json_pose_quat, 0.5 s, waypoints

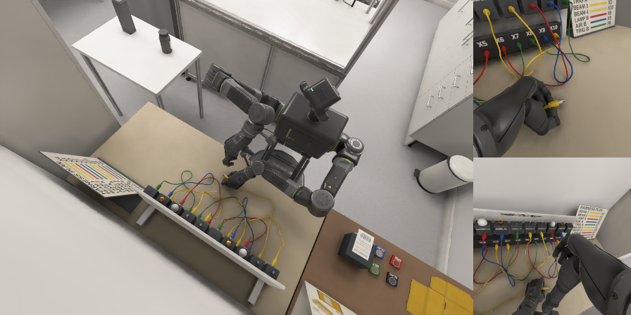R 472 -178 322, 16 23 -96, 82 -58 0, 67, tips 0 -27 114, 17 67 108, 6 43 74, -10 41 66, -21 39 59. L 432 -233 -3, -10 -52 -85, -98 19 0, 4, tips 17 -32 107, 19 -59 108, 6 -43 74, -10 -40 66, -21 -39 59. Base. Camera 815 -55 1105, -42 -16 -89, -52 85 9
{"right": {"position": [0.472, -0.178, 0.322], "rotation": [0.066, -0.880, -0.454, -0.125], "gripper": 0.067, "thumb": [0.000, -0.027, 0.114], "index": [0.017, 0.067, 0.108], "middle": [0.006, 0.043, 0.074], "ring": [-0.010, 0.041, 0.066], "little": [-0.021, 0.039, 0.059]}, "left": {"position": [0.432, -0.233, -0.003], "rotation": [0.214, 0.611, -0.742, 0.174], "gripper": 0.004, "thumb": [0.017, -0.032, 0.107], "index": [0.019, -0.059, 0.108], "middle": [0.006, -0.043, 0.074], "ring": [-0.010, -0.040, 0.066], "little": [-0.021, -0.039, 0.059]}, "base": [0.000, 0.000, 0.000]}

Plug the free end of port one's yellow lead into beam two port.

{"right": {"gripper": 0.066, "thumb": [-0.001, -0.027, 0.114], "index": [0.017, 0.066, 0.107]}, "left": {"position": [0.432, -0.233, -0.002], "gripper": 0.001, "thumb": [0.020, -0.052, 0.095], "index": [0.023, -0.039, 0.096], "middle": [0.007, -0.043, 0.070], "ring": [-0.010, -0.040, 0.062], "little": [-0.020, -0.039, 0.056]}}
